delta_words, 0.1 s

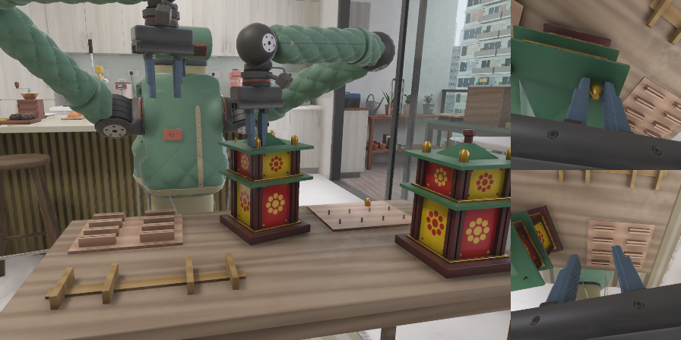R -182 8 747, 0 100 0, -87 0 -49, 40. L 3 116 820, 1 100 0, -87 0 -49, 16. Camera 1115, 0 22 98, 100 -1 0

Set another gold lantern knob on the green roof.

R right 0 L right 0 open 15
